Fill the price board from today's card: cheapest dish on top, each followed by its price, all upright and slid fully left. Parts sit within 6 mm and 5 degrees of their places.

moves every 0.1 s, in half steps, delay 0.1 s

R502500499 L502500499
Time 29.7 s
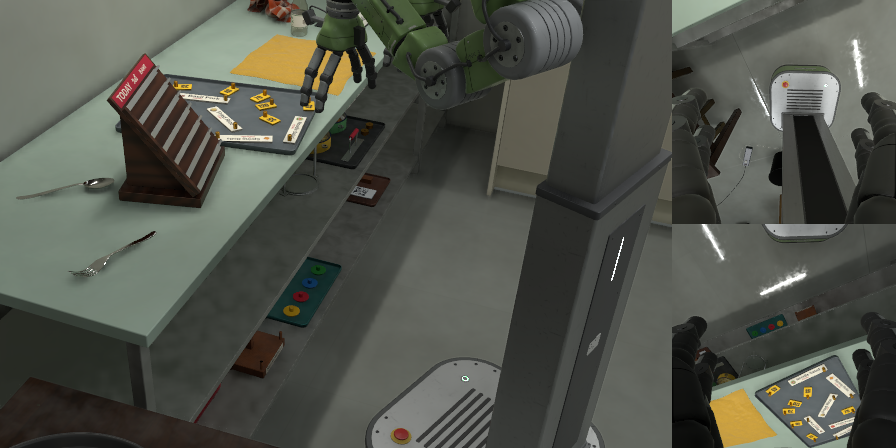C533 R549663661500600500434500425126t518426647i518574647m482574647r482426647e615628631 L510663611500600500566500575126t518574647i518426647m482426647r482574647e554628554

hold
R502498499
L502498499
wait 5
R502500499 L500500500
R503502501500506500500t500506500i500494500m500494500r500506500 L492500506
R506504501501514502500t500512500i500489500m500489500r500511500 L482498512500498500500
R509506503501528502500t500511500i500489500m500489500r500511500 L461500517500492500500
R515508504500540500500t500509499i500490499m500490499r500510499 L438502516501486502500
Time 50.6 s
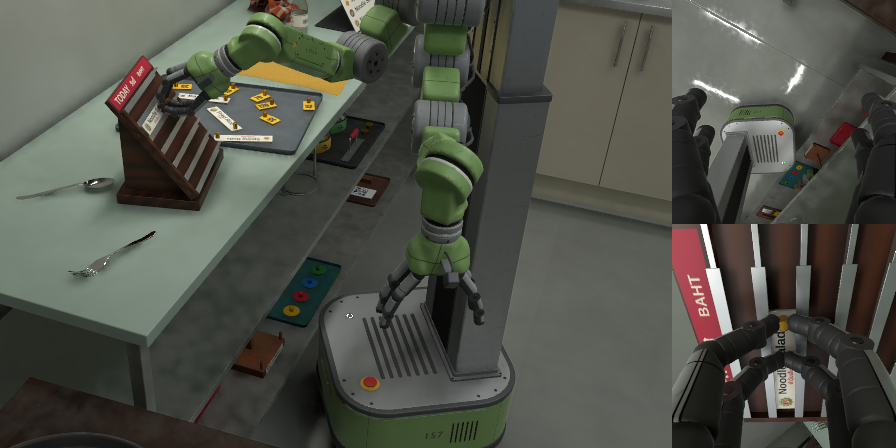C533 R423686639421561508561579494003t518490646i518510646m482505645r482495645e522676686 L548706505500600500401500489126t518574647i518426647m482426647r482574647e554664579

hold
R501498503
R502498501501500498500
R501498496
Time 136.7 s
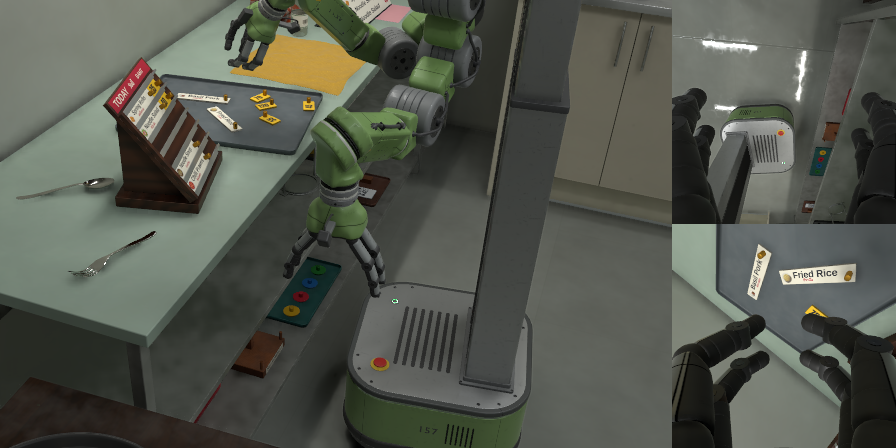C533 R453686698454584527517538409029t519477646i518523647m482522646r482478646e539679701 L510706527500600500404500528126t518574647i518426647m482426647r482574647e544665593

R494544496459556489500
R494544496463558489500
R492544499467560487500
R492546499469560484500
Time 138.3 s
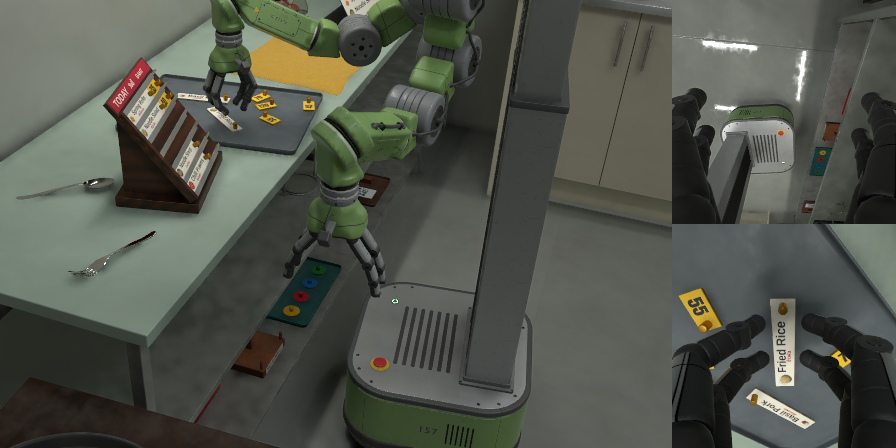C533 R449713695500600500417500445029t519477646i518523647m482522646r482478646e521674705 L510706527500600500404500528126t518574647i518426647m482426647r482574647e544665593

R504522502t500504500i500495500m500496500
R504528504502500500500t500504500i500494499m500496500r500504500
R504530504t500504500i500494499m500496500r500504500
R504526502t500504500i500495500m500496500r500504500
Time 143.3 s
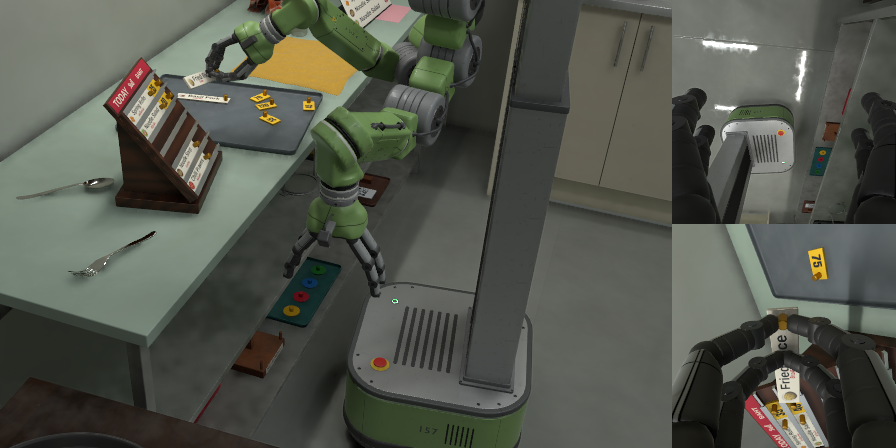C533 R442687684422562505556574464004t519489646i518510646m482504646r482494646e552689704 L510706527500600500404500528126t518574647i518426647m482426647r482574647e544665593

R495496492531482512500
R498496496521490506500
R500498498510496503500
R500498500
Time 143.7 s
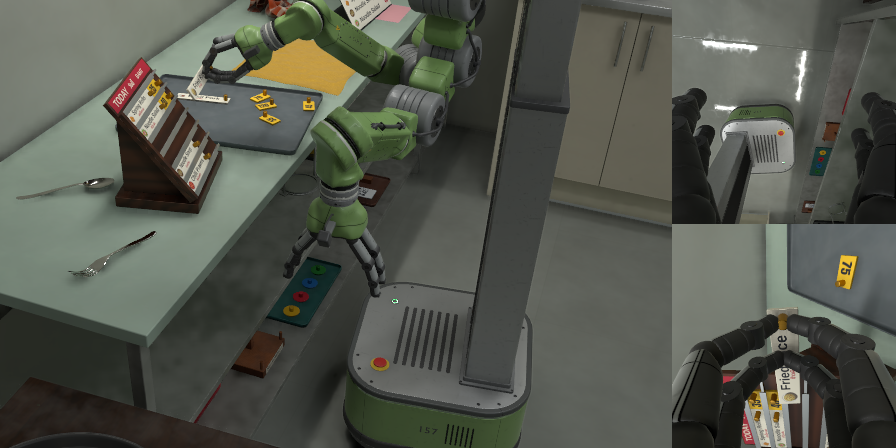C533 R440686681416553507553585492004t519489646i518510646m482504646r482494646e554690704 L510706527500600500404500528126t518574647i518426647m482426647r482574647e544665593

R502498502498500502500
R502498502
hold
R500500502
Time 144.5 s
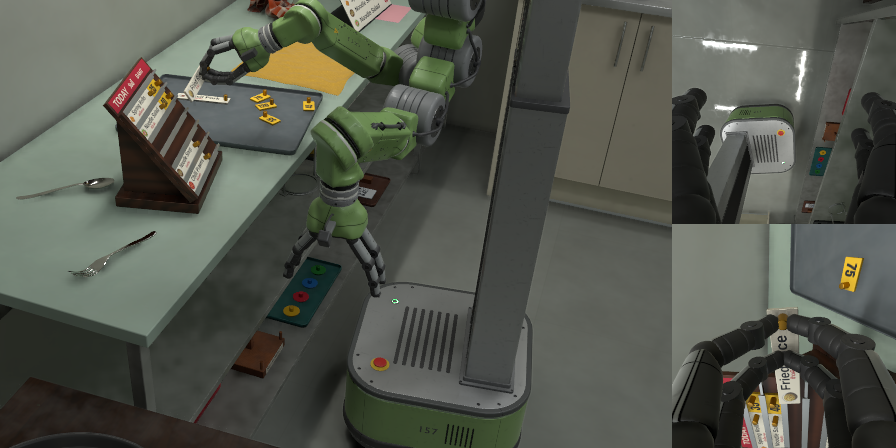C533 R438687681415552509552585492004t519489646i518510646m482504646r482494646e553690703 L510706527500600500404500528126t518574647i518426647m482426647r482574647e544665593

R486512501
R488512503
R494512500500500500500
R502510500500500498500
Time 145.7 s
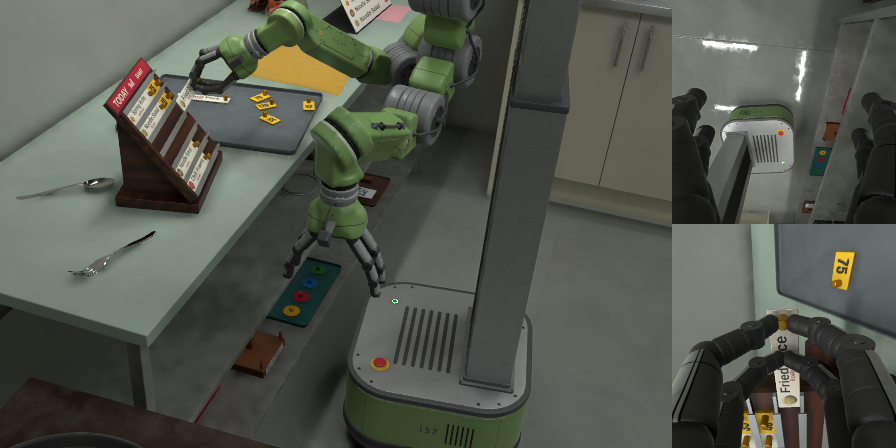C533 R433693680421561509560579490004t519489646i518510646m482504646r482494646e547688701 L510706527500600500404500528126t518574647i518426647m482426647r482574647e544665593

hold
hold
R501498490
R500498478498500500500
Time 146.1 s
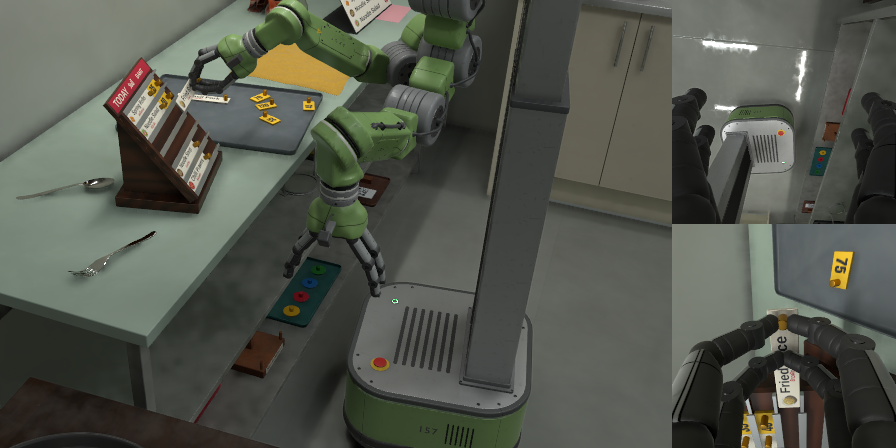C533 R433692679421561509560579490004t519489646i518510646m482504646r482494646e546688700 L510706527500600500404500528126t518574647i518426647m482426647r482574647e544665593

R497498468498498500500
R497498456498496500500
R495496436
R496498420
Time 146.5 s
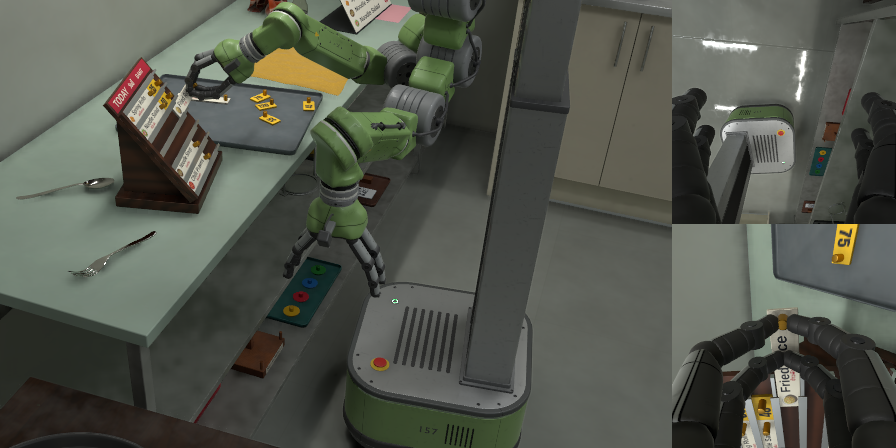C533 R432692668421561507561579490004t519489646i518510646m482504646r482494646e543686696 L510706527500600500404500528126t518574647i518426647m482426647r482574647e544665593

R495498408
R492498402
R492498400
R494496402
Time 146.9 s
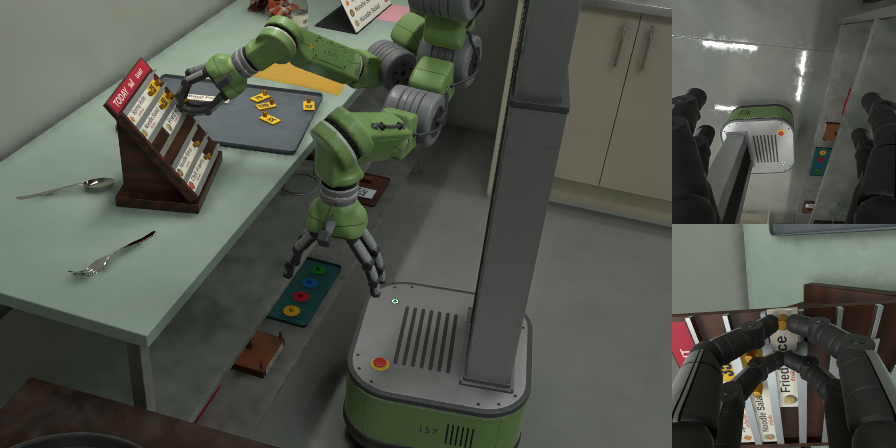C533 R430692650421561507561579490004t519489646i518510646m482504646r482494646e539682688 L510706527500600500404500528126t518574647i518426647m482426647r482574647e544665593

R496498420
R498496444
R501498466
R503496484
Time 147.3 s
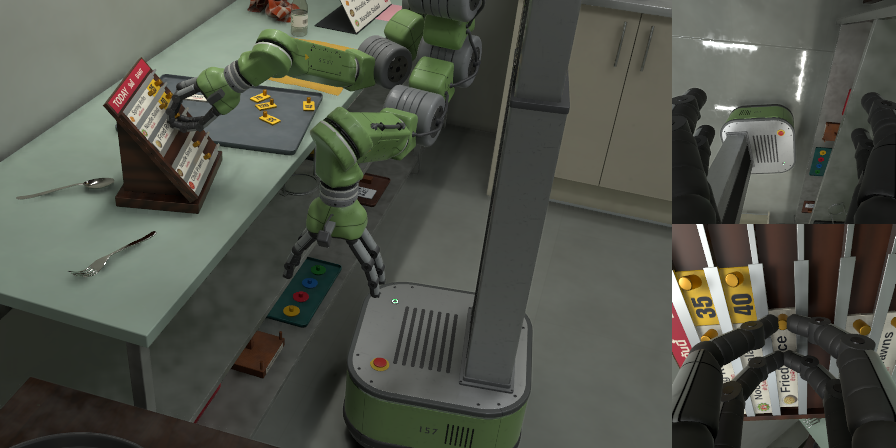C533 R428692633422562508561579490004t519489646i518510646m482504646r482494646e534675677 L510706527500600500404500528126t518574647i518426647m482426647r482574647e544665593

R502496496
hold
R504498502
hold
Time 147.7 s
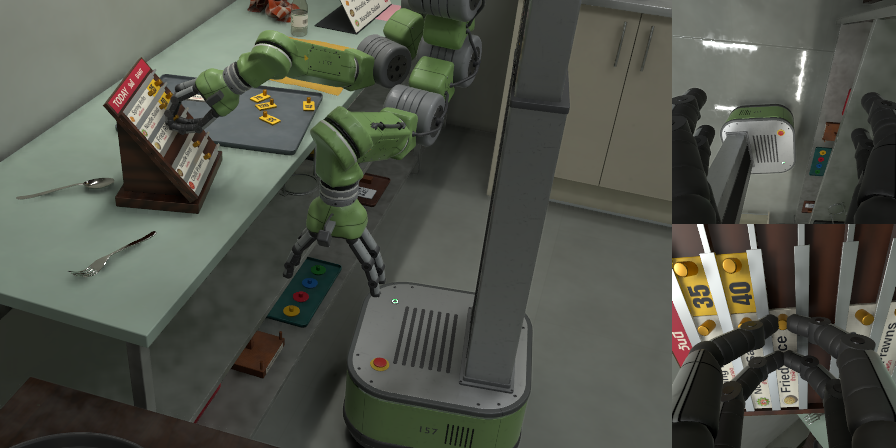C533 R428692632421561507561579490004t519489646i518510646m482504646r482494646e534675677 L510706527500600500404500528126t518574647i518426647m482426647r482574647e544665593

Rt500513494i500482491m500481489r500519490
Rt500504498i500494498m500493497r500507497
R504496502t500499500i500501500m500501500r500499500
R506496502t500499500i500501500m500501500r500499500
R506494502t500499500i500501500m500501500r500499500
R508492501t500498500i500502500m500502500r500498500
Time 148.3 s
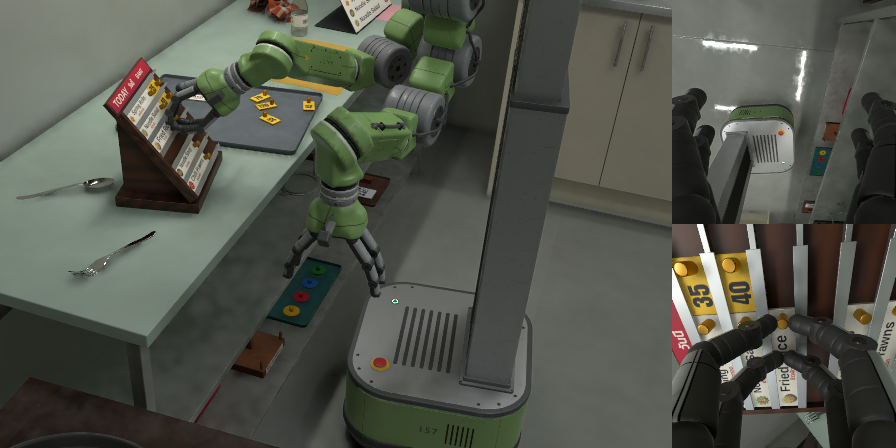C533 R429692632421561507561579490008t519487646i518512646m482507647r482492646e534675677 L510706527500600500404500528126t518574647i518426647m482426647r482574647e544665593

R514490501t500494500i500506500m500507500r500493500
R522490502500500498500t500489500i500510500m500515500r500486500
R531492508502498494500t500492500
R550498524503496486500t500497500
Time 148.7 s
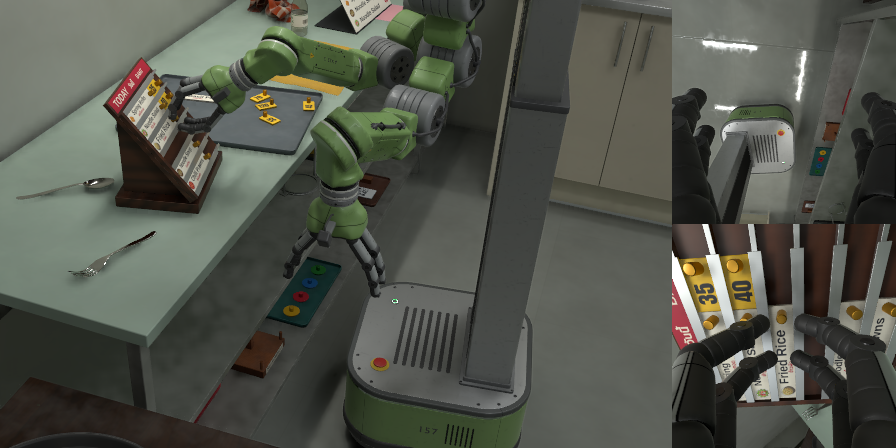C533 R433690633423563507562578491026t519478646i518520646m482518647r482481646e536676678 L510706527500600500404500528126t518574647i518426647m482426647r482574647e544665593

R566500543502496480500m500504500
R569506563502496478500i500501500
R562512577502496476500
R555518586502496476500
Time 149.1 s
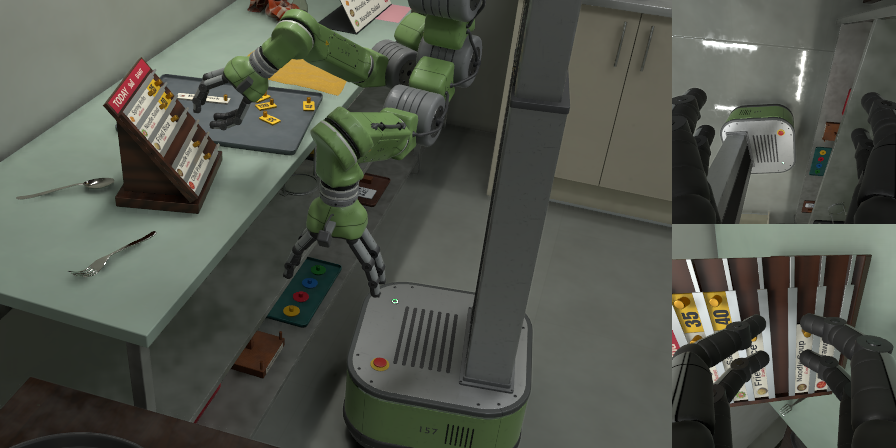C533 R446692643432573505572569494028t519478646i518522646m482522647r482478647e541680683 L510706527500600500404500528126t518574647i518426647m482426647r482574647e544665593

R551520590502498476500
R547522591502498476500
R545524591502498476500
R545524593502498476500
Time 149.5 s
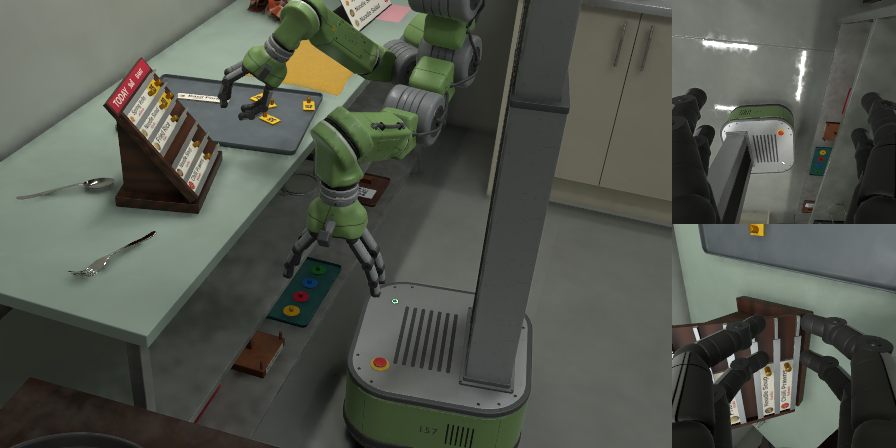C533 R457696662445583504583555497028t519478646i518522646m482522647r482478647e546684694 L510706527500600500404500528126t518574647i518426647m482426647r482574647e544665593

R545522593500498476500
R547522593500498476500
R547522593502496476500
R547522591502496476500
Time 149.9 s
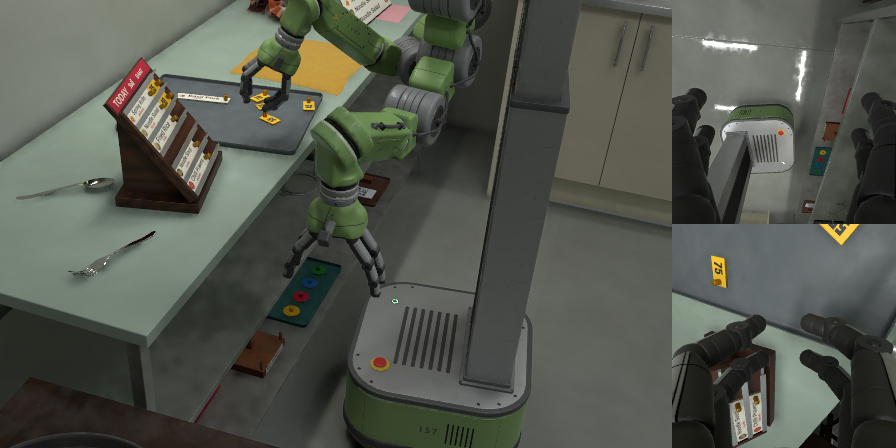C533 R467702681460592503592540499028t519478646i518522646m482522647r482478647e552685703 L510706527500600500404500528126t518574647i518426647m482426647r482574647e544665593

R549522590500498476500
R551522590500498474500
R551522590500496474500
R551522590500496476500
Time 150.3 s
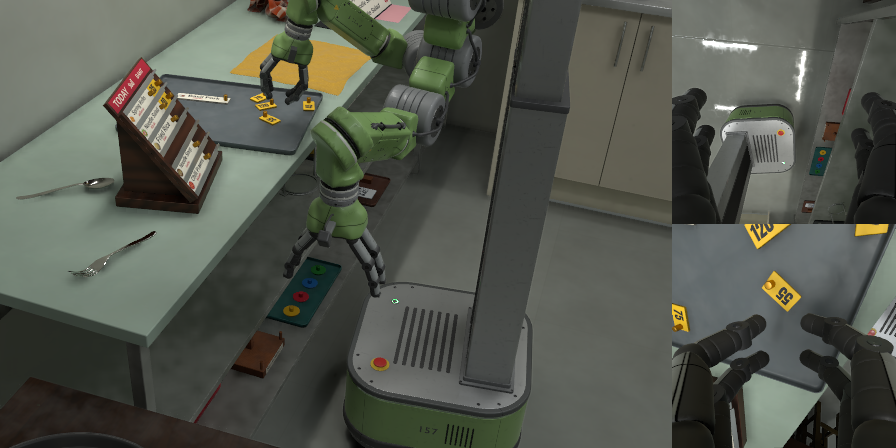C533 R478706701477597501597523502028t519478646i518522646m482522647r482478647e558684709 L510706527500600500404500528126t518574647i518426647m482426647r482574647e544665593

R551522590500496476500
R549522586500496476500
R544520577500496480500
R533514558501498486500
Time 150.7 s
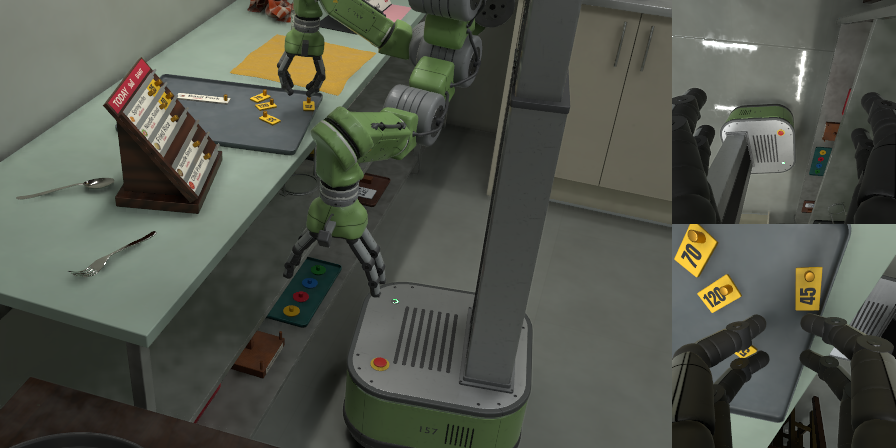C533 R489711719494600500600506505028t519478646i518522646m482522647r482478647e563680713 L510706527500600500404500528126t518574647i518426647m482426647r482574647e544665593

R521508536501498490500
R509504517
hold
hold
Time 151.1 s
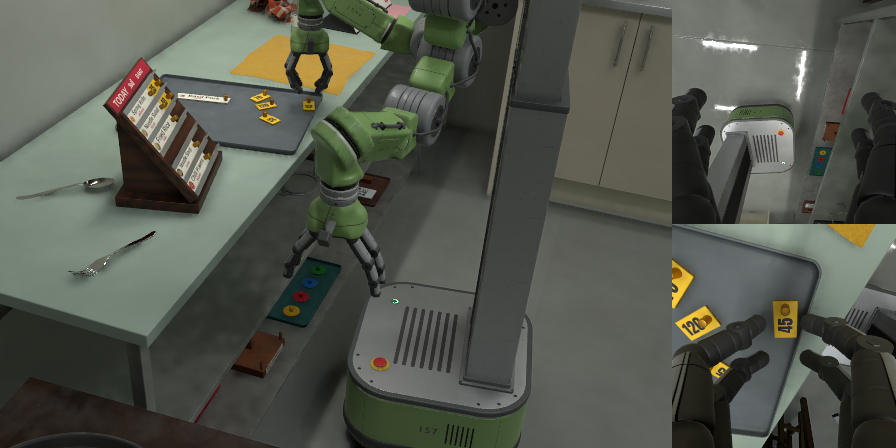C533 R493713726500600500600500506028t519478646i518522646m482522647r482478647e564677714 L510706527500600500404500528126t518574647i518426647m482426647r482574647e544665593

hold
hold
R504512500500502500500t500502500i500498500m500497500r500503500
R504524500t500504500i500496500m500495500r500505500e508510499
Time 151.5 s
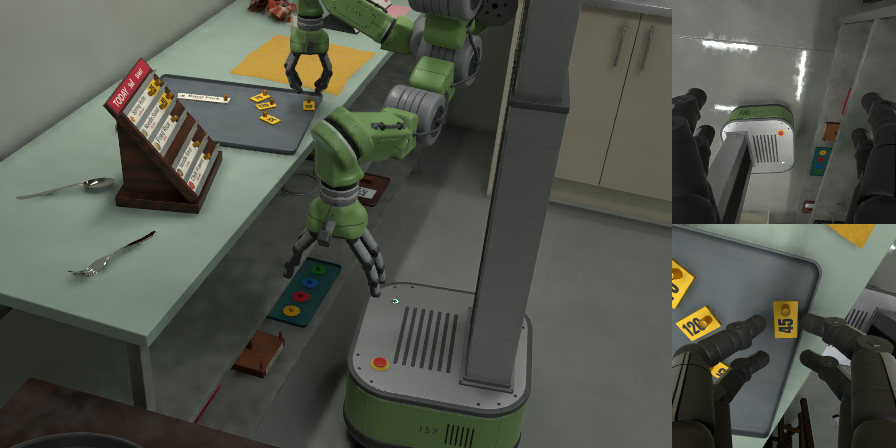C533 R493713726500600500600500506028t519478646i518522646m482522647r482478647e564677714 L510706527500600500404500528126t518574647i518426647m482426647r482574647e544665593

R504532500i500496500m500495500e512508499
R504534500t500504500i500496500m500495500r500505500e514508499
R502526500500502502500t500504500i500496500m500495500r500505500
R502518500i500496500m500495500r500505500
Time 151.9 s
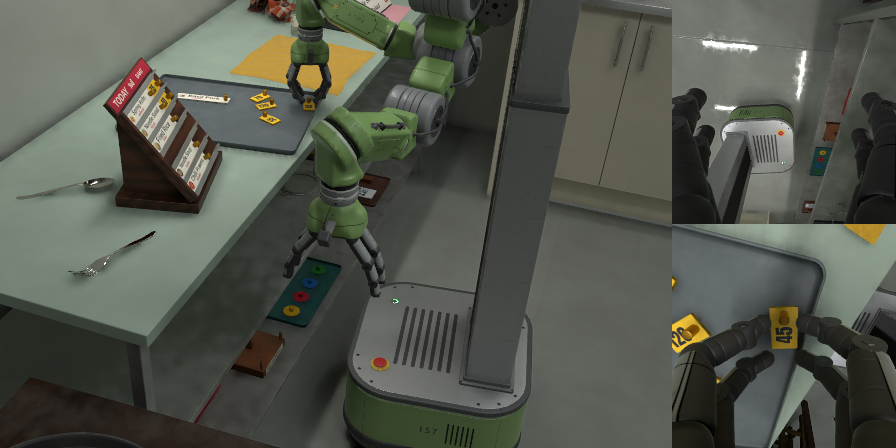C533 R493720725500600500600500505019t519483646i518518646m482516647r482483647e566679714 L510706527500600500404500528126t518574647i518426647m482426647r482574647e544665593

Rt500504500i500496500m500495500r500505500
Rt500504501i500496500m500495500r500505500
R502500500i500496500m500495500r500505500
Rt500504500i500495500m500495500r500505500
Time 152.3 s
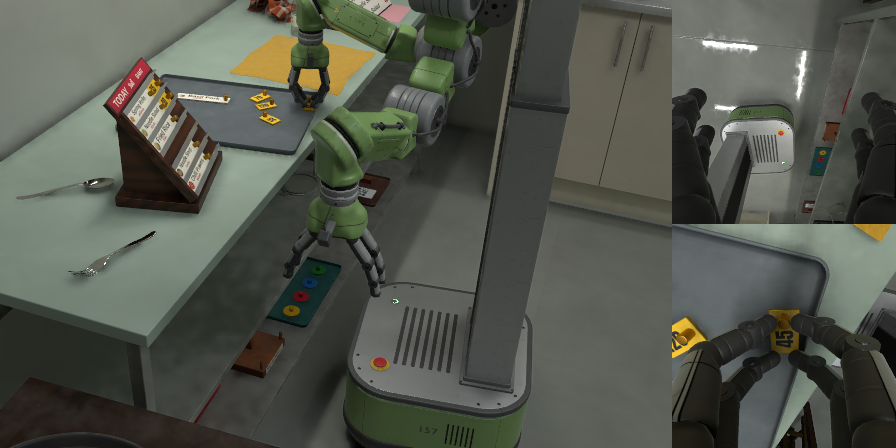C533 R493722725500600500600500505009t519488647i518513646m482511647r482489647e566680714 L510706527500600500404500528126t518574647i518426647m482426647r482574647e544665593

Rt500501500i500498500m500494500r500505500
Rt500502499i500498499m500498499r500502499
Rt500506498i500493497m500494497r500506497
Rt500509496i500488495m500490494r500510494
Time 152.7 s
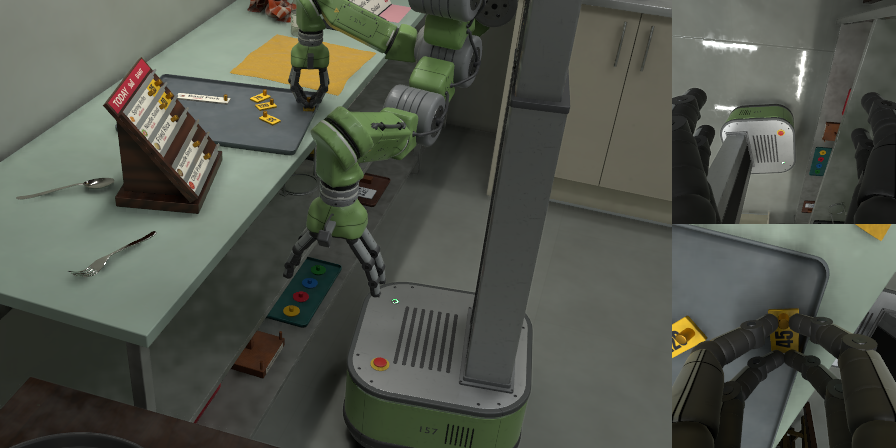C533 R493722725500600500600500505007t519488647i518512647m482507647r482493647e567680714 L510706527500600500404500528126t518574647i518426647m482426647r482574647e544665593

Rt500510496i500486494m500488494r500512494
hold
hold
R500488498500500502500i500488495m500490496r500510496
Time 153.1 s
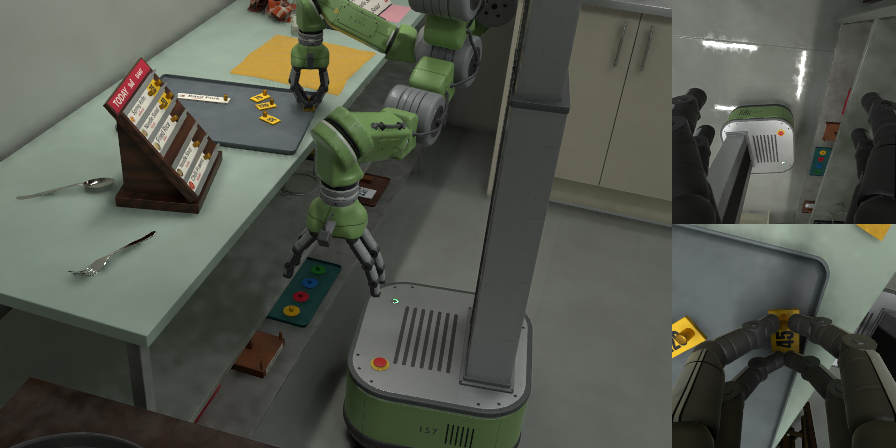C533 R493722725500600500600500505005t519490647i518511646m482505646r482494645e567680714 L510706527500600500404500528126t518574647i518426647m482426647r482574647e544665593

R495472492501500508500t500506498i500492497m500494498r500506498
R484456479503502516500i500491497
R471444462504504522500m500493497
R455446443504504528500r500507497
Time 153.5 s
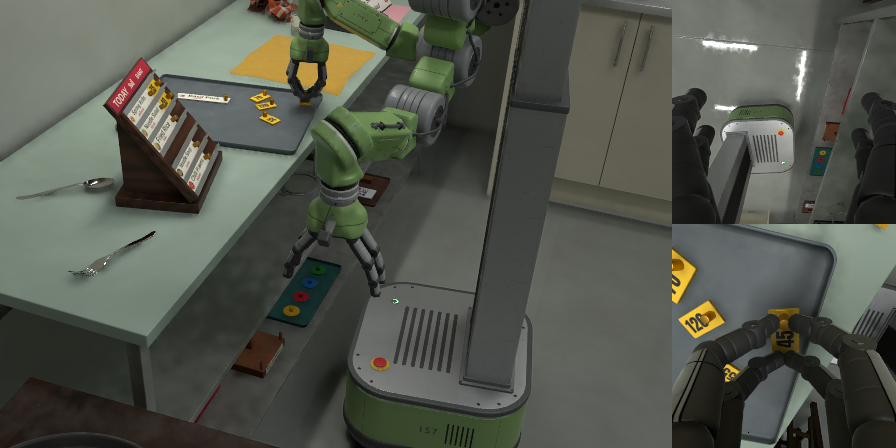C533 R490715722491600502600508504006t519490647i518511647m482506646r482494646e567680714 L510706527500600500404500528126t518574647i518426647m482426647r482574647e544665593

R442456430505504532500
R436468425503506532500t500507497i500490496m500492496r500508496
R436476421501506532500t500508497i500488495m500490496r500510496
R436478421501504534500t500509496i500486494m500489495r500511495
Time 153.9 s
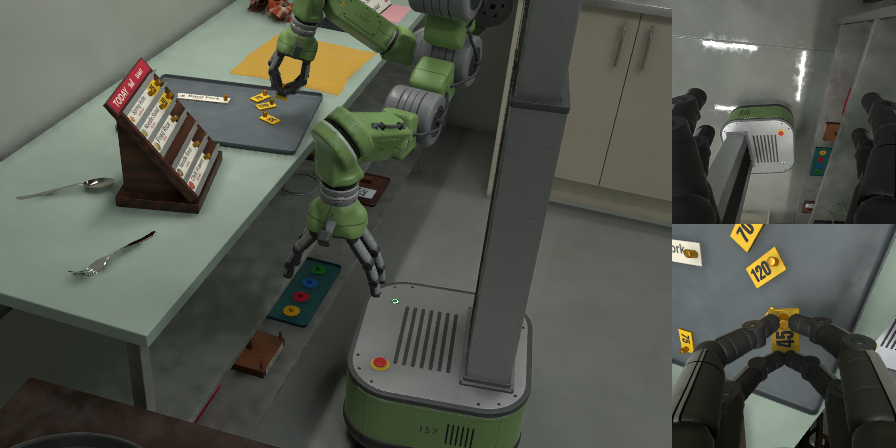C533 R475706704467594506594533500005t519490647i518511647m482506646r482494646e562683711 L510706527500600500404500528126t518574647i518426647m482426647r482574647e544665593

R434478421501504534500t500510495i500485493m500487494r500513494
R436476423501504534500t500512494i500483492m500485492r500515492
R436474423501504534500t500513494i500481491m500484491r500516491
R436472423501504536500
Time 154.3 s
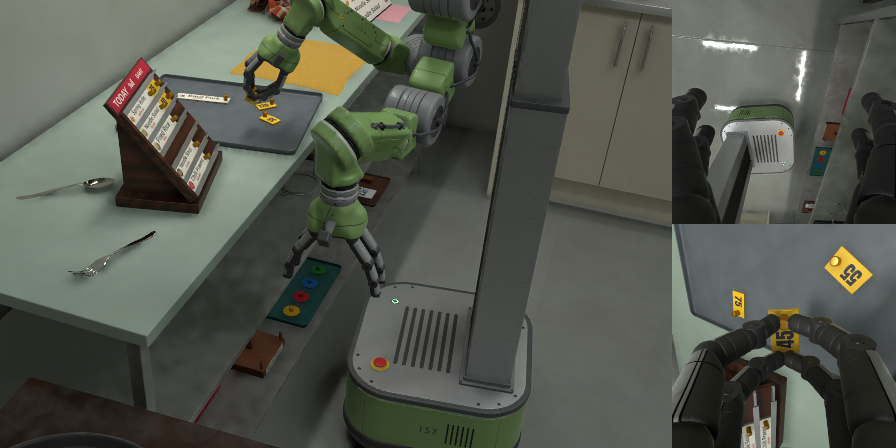C533 R461701689448585509585553498004t519490646i518511646m482505646r482494646e558685707 L510706527500600500404500528126t518574647i518426647m482426647r482574647e544665593

R436470425501504536500r500516492
R436468427501502536500
R438468427501502534500
R440470432499502532500
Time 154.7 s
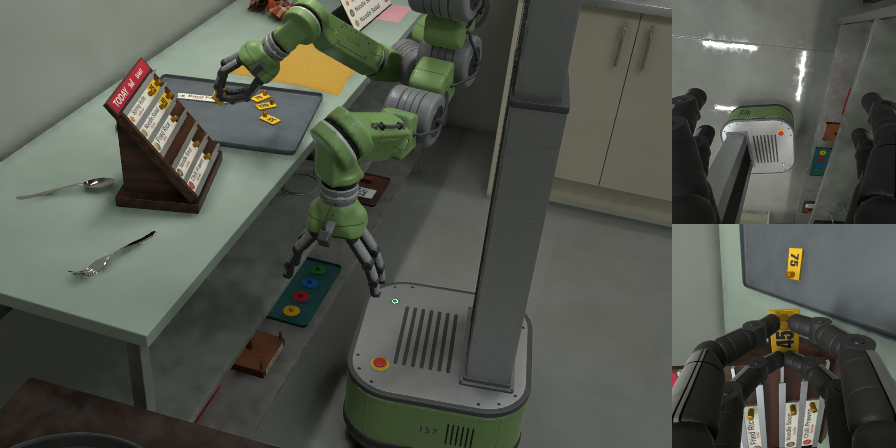C533 R444693670426566512566575496004t519490646i518511646m482505646r482494645e550685698 L510706527500600500404500528126t518574647i518426647m482426647r482574647e544665593

R447474440498502530500
R461484459500502522500
R476492476501500514500
R489496491
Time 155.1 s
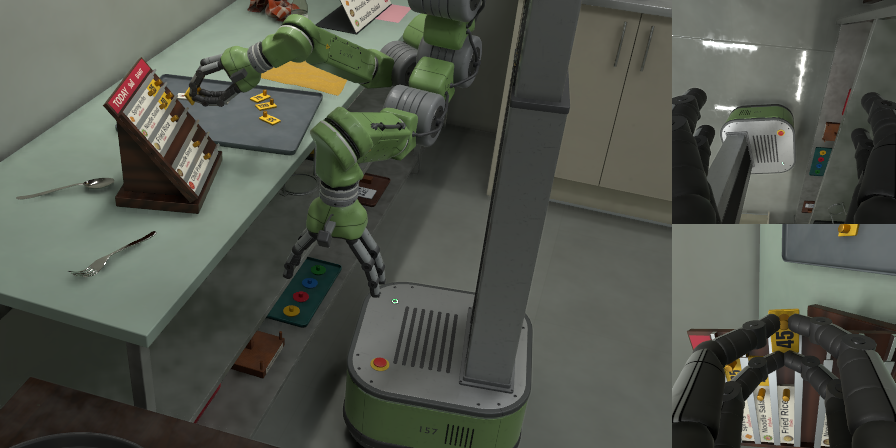C533 R435689660417554513554584495004t519490646i518511646m482505646r482494645e547684693 L510706527500600500404500528126t518574647i518426647m482426647r482574647e544665593

Rt500508496i500487494m500489495r500511495
Rt500505498i500491497m500494498r500506498
Rm500494497
hold
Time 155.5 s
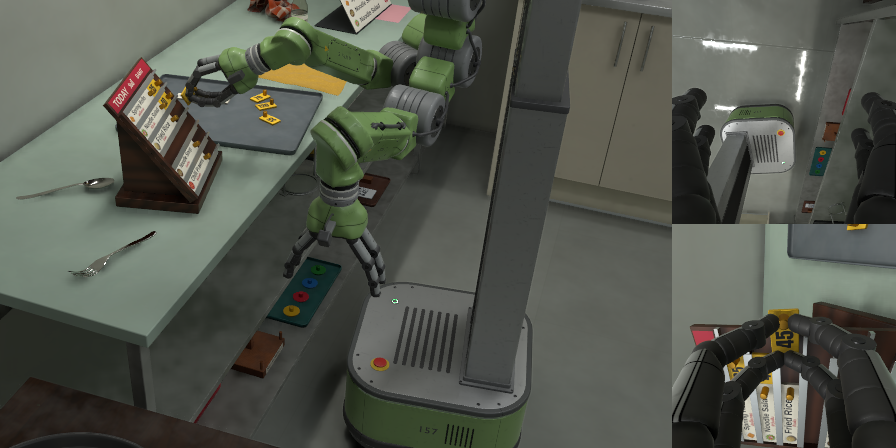C533 R434689659416553513553585496005t519489647i518511647m482506646r482494646e546684692 L510706527500600500404500528126t518574647i518426647m482426647r482574647e544665593

R500502502500502500500
R498504502500504502500
R498504502500504502500
R498506502500504500500
